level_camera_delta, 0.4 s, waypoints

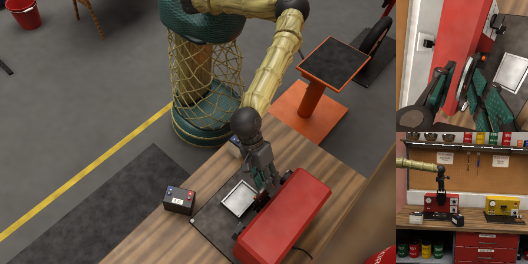R 226 886 412, 38 85 -37, -61 53 59, 32. Camera 1171, 1 83 56, 100 -1 0

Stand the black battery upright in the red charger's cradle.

R453482515505518513513
